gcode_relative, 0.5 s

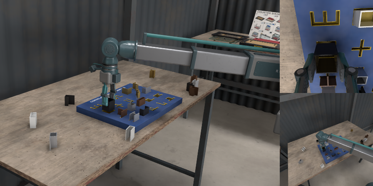R 773 468 925, 0 0 -100, -2 -100 0, 37. Base. Camera -9 1518 1465, 48 -80 -36, -84 -53 6

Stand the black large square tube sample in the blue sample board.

G91 G1 X0.3 Y-0.4 Z-16.8 A0.0 B0.0 C0.0 S0.0
